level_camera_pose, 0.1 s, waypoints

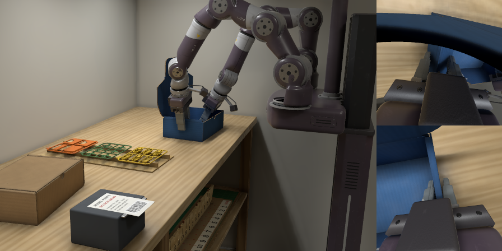R 74 424 1849, -40 87 29, 39 -12 91, 20. L -8 388 1631, 12 95 27, 35 -30 89, 39. Base. Camera 447, 0 23 97, 100 -2 0
R518606712460587529539488591020 L498597658512595527535470589039 B500500500

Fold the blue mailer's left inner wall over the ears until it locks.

R518607713458586530539487591018 L498601657506599513536486592033
